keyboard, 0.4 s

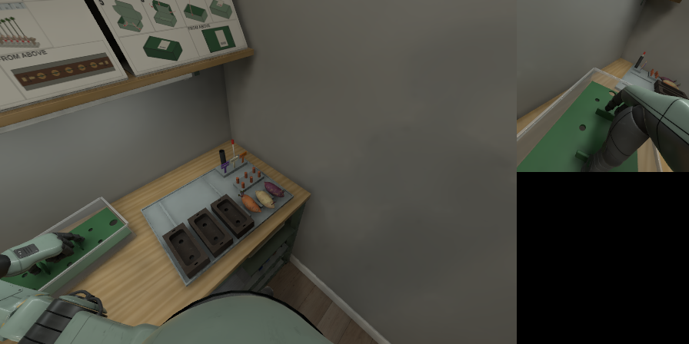R -681 680 276, -21 96 17, 59 -2 81, 80, tips 20 -11 148, 20 123 148, 8 52 89, -13 48 80. Base. Camera 748, 0 71 70, 100 0 0

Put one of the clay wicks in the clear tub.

> d13 r43 w11 x22 thumb 0 12 1 index 0 -12 1
